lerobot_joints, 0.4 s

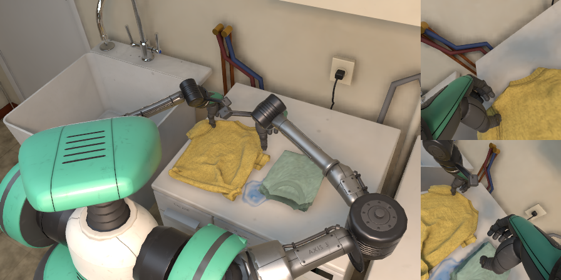R joints 103 47 -87 111 -111 69 -133, 533 -84 1008, 1 0 -100, 94 35 1, 44, tips 15 17 124, 21 76 125, 4 76 126, -13 77 122, -27 79 110. L joints 69 31 -59 80 36 -73 47, 660 151 878, 1 -1 -100, -100 -9 -1, 36, tips 15 -21 124, 21 -72 126, 4 -72 126, -12 -73 121, -28 -75 110. Torso joints 231. Base. Camera -197 -417 1831, 57 40 -71, 50 -86 -9
{"right_j1.pos": 103.4, "right_j2.pos": 47.2, "right_j3.pos": -87.2, "right_j4.pos": 110.9, "right_j5.pos": -111.1, "right_j6.pos": 68.5, "right_j7.pos": -132.5, "right_grip.pos": 46, "right_thumb_x.pos": 15.0, "right_thumb_y.pos": 17.3, "right_thumb_z.pos": 124.4, "right_index_x.pos": 21.3, "right_index_y.pos": 76.3, "right_index_z.pos": 125.3, "right_middle_x.pos": 4.0, "right_middle_y.pos": 76.4, "right_middle_z.pos": 125.6, "right_ring_x.pos": -12.5, "right_ring_y.pos": 77.3, "right_ring_z.pos": 121.7, "right_little_x.pos": -27.1, "right_little_y.pos": 79.1, "right_little_z.pos": 109.5, "left_j1.pos": 68.8, "left_j2.pos": 30.8, "left_j3.pos": -58.9, "left_j4.pos": 80.1, "left_j5.pos": 36.1, "left_j6.pos": -72.7, "left_j7.pos": 47.3, "left_grip.pos": 38, "left_thumb_x.pos": 15.5, "left_thumb_y.pos": -21.0, "left_thumb_z.pos": 124.5, "left_index_x.pos": 20.9, "left_index_y.pos": -72.1, "left_index_z.pos": 125.7, "left_middle_x.pos": 4.2, "left_middle_y.pos": -72.4, "left_middle_z.pos": 125.7, "left_ring_x.pos": -12.5, "left_ring_y.pos": -73.0, "left_ring_z.pos": 121.3, "left_little_x.pos": -28.0, "left_little_y.pos": -75.0, "left_little_z.pos": 109.6, "t1.pos": 231.4, "forward.pos": 0.0, "left.pos": 0.0, "turn_left.pos": 0.0}

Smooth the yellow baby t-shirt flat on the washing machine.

{"right_j1.pos": 103.4, "right_j2.pos": 47.2, "right_j3.pos": -87.2, "right_j4.pos": 110.9, "right_j5.pos": -111.1, "right_j6.pos": 68.5, "right_j7.pos": -132.5, "right_grip.pos": 46, "right_thumb_x.pos": 15.2, "right_thumb_y.pos": 17.7, "right_thumb_z.pos": 124.4, "right_index_x.pos": 21.2, "right_index_y.pos": 76.1, "right_index_z.pos": 125.3, "right_middle_x.pos": 4.1, "right_middle_y.pos": 76.1, "right_middle_z.pos": 125.5, "right_ring_x.pos": -12.5, "right_ring_y.pos": 77.2, "right_ring_z.pos": 121.7, "right_little_x.pos": -27.0, "right_little_y.pos": 79.1, "right_little_z.pos": 109.5, "left_j1.pos": 68.0, "left_j2.pos": 30.6, "left_j3.pos": -59.1, "left_j4.pos": 79.5, "left_j5.pos": 35.6, "left_j6.pos": -71.7, "left_j7.pos": 47.4, "left_grip.pos": 38, "left_thumb_x.pos": 15.4, "left_thumb_y.pos": -21.3, "left_thumb_z.pos": 124.5, "left_index_x.pos": 21.0, "left_index_y.pos": -72.0, "left_index_z.pos": 125.7, "left_middle_x.pos": 4.2, "left_middle_y.pos": -72.3, "left_middle_z.pos": 125.7, "left_ring_x.pos": -12.5, "left_ring_y.pos": -73.8, "left_ring_z.pos": 121.3, "left_little_x.pos": -27.9, "left_little_y.pos": -75.3, "left_little_z.pos": 109.6, "t1.pos": 231.3, "forward.pos": 0.0, "left.pos": 0.0, "turn_left.pos": 0.0}
